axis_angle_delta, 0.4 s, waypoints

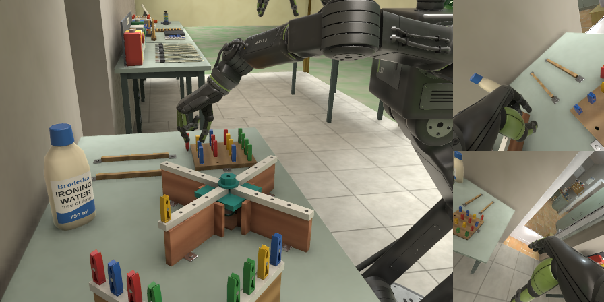R 353 -383 383, 0 0 -100, 100 0 0, 96, tips 15 -12 123, 21 106 124, 4 106 125, -13 107 122, -28 104 102. L 598 138 126, 2 0 -100, -100 -6 -2, 10, tips 15 -29 124, 15 -65 126, 6 -43 74, -10 -40 66, -21 -39 59. Base. Camera 506 1062 464, 1 -93 -38, -100 -1 0

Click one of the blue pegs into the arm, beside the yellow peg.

right position: 0.0 -0.1 0.0; thumb: 0.0 0.0 0.0
left position: -0.6 -9.1 -3.1; rotation: -0.07 0.06 1.00 8.7; gripper: 1.0; thumb: 0.0 0.0 0.0; index: 0.0 0.0 0.0; middle: 0.0 0.0 0.0; ring: 0.0 0.0 0.0; little: 0.0 0.0 0.0
base: 0.0 0.0 0.0
